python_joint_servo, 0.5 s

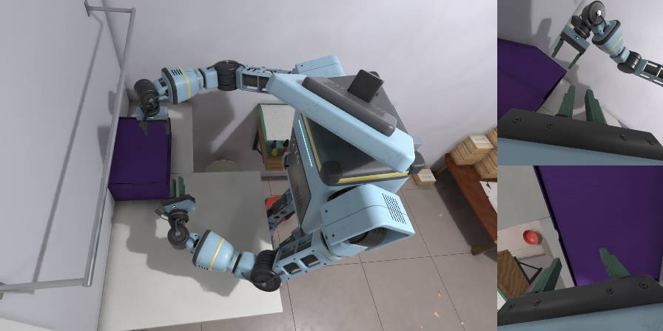R joints 79 34 -68 61 -107 94 -66, 569 -314 176, -6 2 -100, 100 -1 -6, 73. L joints 40 7 -36 67 -62 59 -66, 486 -68 189, 4 -100 7, -89 0 45, 20. Torso joints 512. Base. Camera 419 498 1139, -18 -54 -82, -98 12 13
right.servo_j([1.384, 0.591, -1.190, 1.059, -1.866, 1.634, -1.151])
right.gripper.move(0.073)
left.servo_j([0.701, 0.130, -0.627, 1.163, -1.075, 1.030, -1.157])
left.gripper.move(0.020)
torso.move(0.512)
base.move(0.000, 0.000, 0.000)

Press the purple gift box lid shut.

right.servo_j([1.358, 0.734, -1.145, 1.123, -1.850, 1.538, -1.239])
right.gripper.move(0.062)
